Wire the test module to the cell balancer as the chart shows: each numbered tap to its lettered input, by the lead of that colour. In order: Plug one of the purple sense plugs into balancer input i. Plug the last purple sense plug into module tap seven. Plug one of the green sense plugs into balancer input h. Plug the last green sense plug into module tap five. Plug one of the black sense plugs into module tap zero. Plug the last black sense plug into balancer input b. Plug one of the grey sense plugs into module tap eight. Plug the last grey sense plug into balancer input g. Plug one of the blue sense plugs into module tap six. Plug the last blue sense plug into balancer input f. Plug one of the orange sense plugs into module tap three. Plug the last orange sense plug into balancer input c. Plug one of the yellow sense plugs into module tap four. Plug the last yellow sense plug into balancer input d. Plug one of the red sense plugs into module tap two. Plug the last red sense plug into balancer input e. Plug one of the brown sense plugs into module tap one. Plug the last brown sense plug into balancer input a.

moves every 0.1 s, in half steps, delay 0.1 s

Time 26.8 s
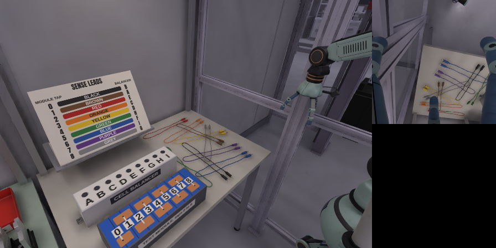C533 R636609451500600500410500456142t500418647i571541647m429541647e666516376

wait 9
R496498500500498500500t500501500i499500500m501500500
R474492499502492502500t500512500i490494500m510494500
R446488498504482504500
R414506500500468502500t500510499i491495499m509495499
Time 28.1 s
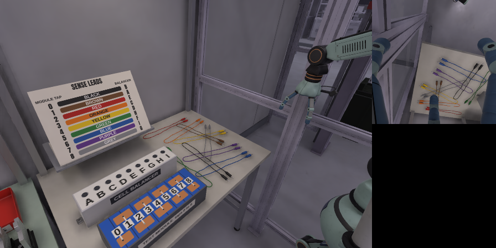C533 R632608451500600501412500452133t500425647i565537647m435537647e666516377

R390530501494458500500t500507499i491495499m509495499
R382548501490454498500t500506500i490495500m510495500
R382556499490452496500t500506500i490494500m510494500
R386558497492452498500t500506500i489494500m511494500
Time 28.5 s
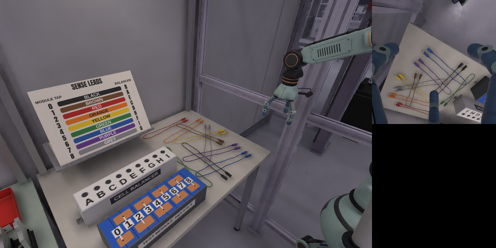C533 R609615451502600496432498427109t500435647i553531647m447531647e659519388

R390560497492452498500t500507500i490494500m510494500
R390564499494454500500t500508500i490494500m510494500
R390566499496456500500t500508500i490494496m510494496
R392566499496456502500t500509500i490494492m510494492
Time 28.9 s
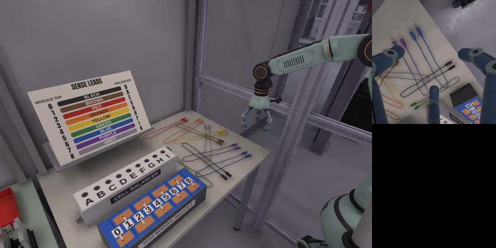C533 R585628451506600492461495408084t500444646i541524646m459524646e641528402

R392568499498456502500t500509500i488493487m512493487
R392570499500458504500t500511497i490494490m510494490
R394570499500460504500t500512492i490494494m510494494
R398572498500462506500t500512489i491495498m509495498
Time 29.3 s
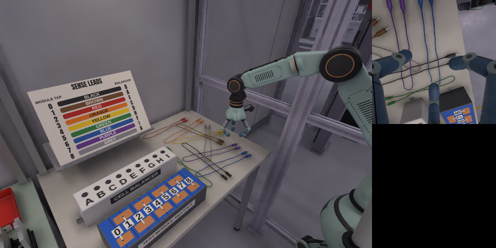C533 R561642451508599492493493401054t500457645i527516634m473516634e622542409

R398574498502462508500t500512489i495497499m505497499
R398576498504466508500t500510494i495497500m505497500
R398580498504468508500t500507497i496498500m504498500
R402582498504472510500t500505499
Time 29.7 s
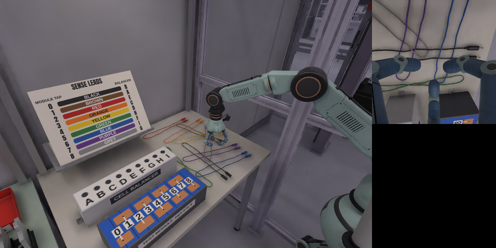C533 R539658451506600496520494402033t500472633i519511633m481511633e606560412

R408582500507476512500t500505500
R432574501506482510500t500505500
R456560500504490506500t500503499i498499499m502499499
R478534501502496504500t500505497i493496496m507496496
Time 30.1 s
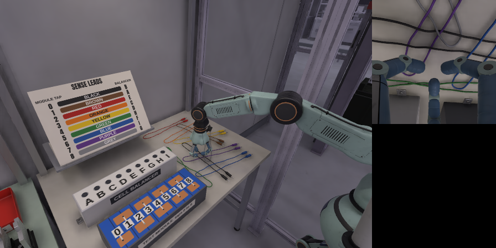C533 R521675451502600499536499407025t500478633i517510633m483510633e594583412

Rt500501500i498498499m502498499
Rt500504499i495497497m505497497
Rt500500502i504502502m496502502
R498504502
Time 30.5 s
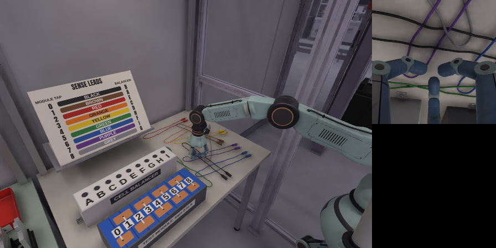C533 R520678451500600500537500407016t500481631i512507630m488507630e592588412

R492520500
R486536497
R488546497
R492544498500500502500
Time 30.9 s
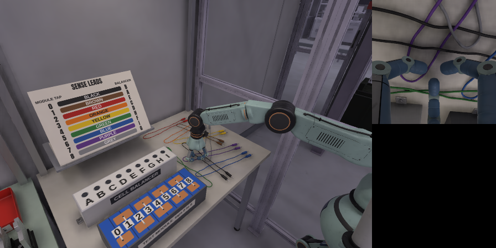C533 R518683450500600500537500407023t500480633i517509632m483509632e591592412

R496526500
hold
R500514498
Ri501501502
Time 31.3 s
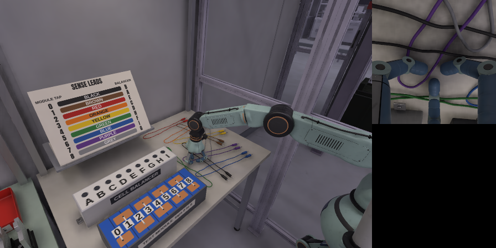C533 R517686450499600500537501407021t500481632i516509631m484510631e590597412

Rm499500502
Rt500504502i498499502m502498502
Rt500504501m503498501
Rt500504501i497498501m503498501
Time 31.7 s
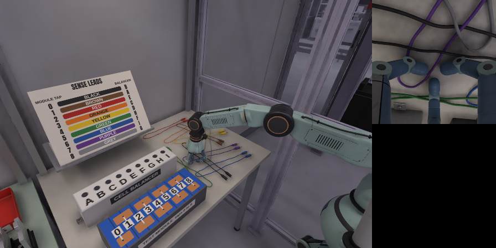C533 R517686450499600500537501407019t500483632i516509631m485509632e590596412

Rt500503501i497498501m503498501
Rt500503501i497499501m503498501
R502514500t500503501i497499501m503498501
Rt500503501i497499501m503498501
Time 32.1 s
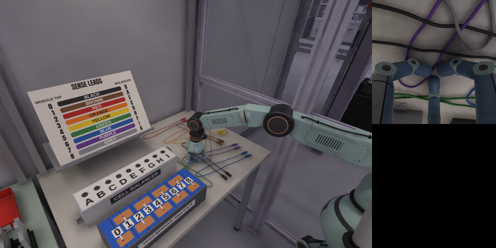C533 R517686450499600500537501407009t500488631i512507631m489506631e590596412

Rt500503501m503498501
Rt500503502i498498502
Rt500503502i498498502m503498502
Rt500503501i497498501m503498501
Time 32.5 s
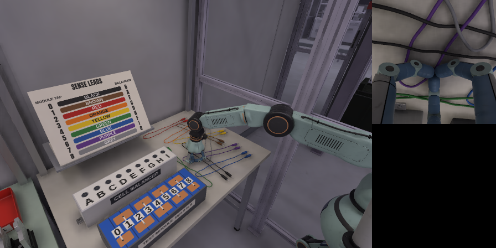C533 R517686450499600500537501407003t500492632i509506632m492505632e590596412

Rt500504501i496498501m504498501
Rt500499500i496497500m500499500
Rt500502499i498498499m503498499
Rt500504497i495497496m506496496
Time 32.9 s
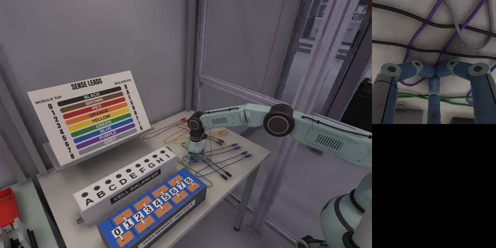C533 R517686450499600500537501407002t500492633i508505633m492504633e590596412

Rt500507496i492496494m508496494
hold
Rm508495495
hold
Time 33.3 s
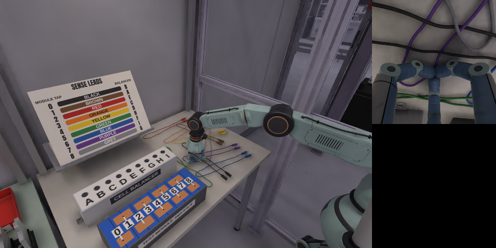C533 R517686450499600500537501407001t500493632i508505632m492505632e590596412

hold
hold
hold
R502510500
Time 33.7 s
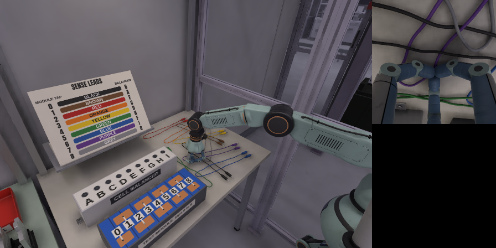C533 R517686450499600500537501407001t500493632i508505632m492505632e590596412

R502502500
R502492500
R502478500
R504448500
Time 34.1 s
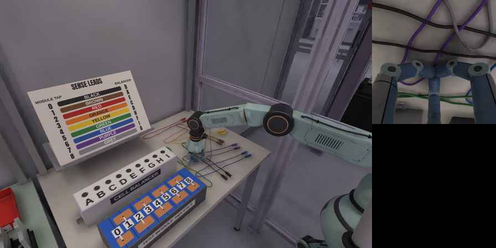C533 R517685450499600500537500407001t500493633i508505632m493505633e590596412

R504422502502500502500
R508404504502500506500
R512390505502500506500
R518380509504502506500
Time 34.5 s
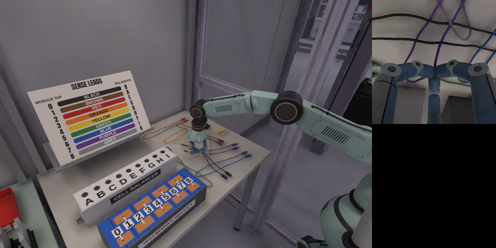C533 R518667451496600502537503407000t500493633i508505632m493505633e593582411

R523374511504502508500
R527370513506504510500
R533372517506504510500
R535376518506504510500
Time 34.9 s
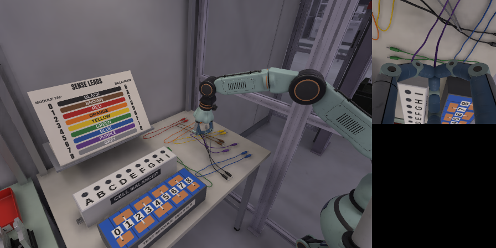C533 R523639454489599506534510407000t500493633i507505632m493505633e603562409

R537374520507506512500
R539378518507506512500
R543374520509506514500
R543376520511506516500
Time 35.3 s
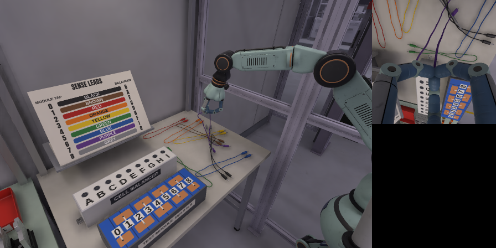C533 R531612458480597512529518406000t500493633i507505632m493505633e616545406

R541374520511506516500
R537376518511506516500
R535374518513506517500
R531372515513506519500
